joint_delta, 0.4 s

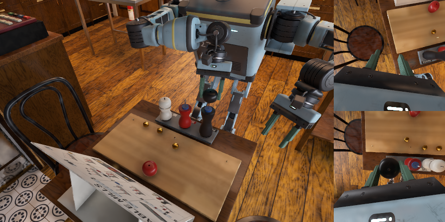R joints 120 0 -82 100 73 -95 83, 444 101 980, 33 9 -94, 26 -97 -1, 52. L joints 119 77 -89 121 -98 64 -160, 503 337 946, 43 -21 -88, -43 -90 0, 50. Torso joints 388. Base. Camera 1007 301 1430, -61 -43 -66, -54 84 -5

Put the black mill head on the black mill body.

R486502490501490508501490 B500500500
